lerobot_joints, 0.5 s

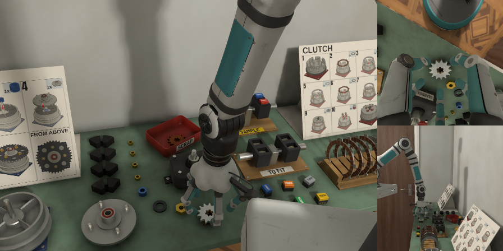R joints -40 41 124 0 15 -47, 373 259 57, 0 0 -100, 5 100 0, 73, tips 0 -45 147, 43 -14 147, 26 36 147, -26 36 147, -42 -14 147. Torso joints 821. Base. Camera -124 272 664, 79 8 -61, 13 -99 4
{"j1.pos": -39.5, "j2.pos": 40.9, "j3.pos": 123.9, "j4.pos": -0.3, "j5.pos": 15.2, "j6.pos": -47.2, "grip.pos": 46, "thumb_x.pos": 0.0, "thumb_y.pos": -44.5, "thumb_z.pos": 146.6, "index_x.pos": 43.0, "index_y.pos": -13.8, "index_z.pos": 147.0, "middle_x.pos": 26.1, "middle_y.pos": 36.0, "middle_z.pos": 146.9, "ring_x.pos": -25.6, "ring_y.pos": 35.7, "ring_z.pos": 146.6, "little_x.pos": -41.9, "little_y.pos": -13.5, "little_z.pos": 146.8, "t1.pos": 821.4, "forward.pos": 0.0, "left.pos": 0.0, "turn_left.pos": 0.0}

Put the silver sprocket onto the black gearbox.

{"j1.pos": -39.7, "j2.pos": 45.8, "j3.pos": 121.8, "j4.pos": -0.3, "j5.pos": 12.4, "j6.pos": -47.0, "grip.pos": 46, "thumb_x.pos": 0.0, "thumb_y.pos": -44.6, "thumb_z.pos": 146.5, "index_x.pos": 42.6, "index_y.pos": -13.8, "index_z.pos": 146.9, "middle_x.pos": 26.2, "middle_y.pos": 36.3, "middle_z.pos": 147.0, "ring_x.pos": -25.4, "ring_y.pos": 35.3, "ring_z.pos": 146.5, "little_x.pos": -42.4, "little_y.pos": -13.5, "little_z.pos": 147.1, "t1.pos": 821.4, "forward.pos": -0.1, "left.pos": -0.2, "turn_left.pos": 0.0}
